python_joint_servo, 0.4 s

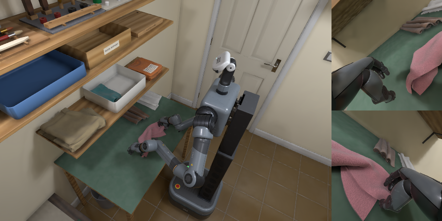R joints -2 13 -56 94 -35 -74 83, 424 -36 19, 6 -2 -100, 95 -32 7, 37, tips 17 21 124, 26 77 125, 6 73 125, -15 70 121. L joints -22 51 -18 121 13 -46 40, 437 322 95, 4 -1 -100, -100 2 -4, 46, tips 17 -15 123, 26 -78 125, 6 -78 125, -15 -78 121. Torso joints 745. Base. Camera -58 998 1365, 29 -64 -71, -88 -47 7
right.servo_j([-0.036, 0.231, -0.980, 1.646, -0.614, -1.290, 1.447])
right.gripper.move(0.037)
right.move_thumb(0.017, 0.021, 0.124)
right.move_index(0.026, 0.077, 0.125)
right.move_middle(0.006, 0.073, 0.125)
right.move_ring(-0.015, 0.070, 0.121)
left.servo_j([-0.382, 0.896, -0.316, 2.119, 0.235, -0.799, 0.690])
left.gripper.move(0.046)
left.move_thumb(0.017, -0.015, 0.123)
left.move_index(0.026, -0.078, 0.125)
left.move_middle(0.006, -0.078, 0.125)
left.move_ring(-0.015, -0.078, 0.121)
torso.move(0.745)
base.move(0.000, 0.000, 0.000)

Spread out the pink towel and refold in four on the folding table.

right.servo_j([-0.037, 0.230, -0.980, 1.642, -0.609, -1.289, 1.447])
right.gripper.move(0.027)
right.move_thumb(0.017, 0.027, 0.124)
right.move_index(0.026, 0.076, 0.125)
right.move_middle(0.006, 0.066, 0.125)
right.move_ring(-0.014, 0.062, 0.121)
left.servo_j([-0.382, 0.897, -0.316, 2.119, 0.236, -0.800, 0.690])
left.move_thumb(0.017, -0.016, 0.123)
left.move_ring(-0.016, -0.078, 0.121)
